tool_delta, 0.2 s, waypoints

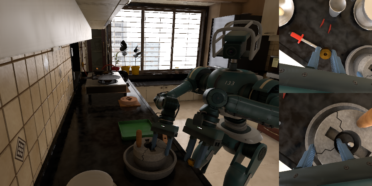R 95 468 714, -22 91 -34, -84 0 54, 56. L 171 366 505, -31 92 -23, -61 -1 79, 27. Base. Camera 552, 0 28 96, 100 -1 0

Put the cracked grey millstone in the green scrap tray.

R500500500501500499460 L500500500500500500473 B500500500
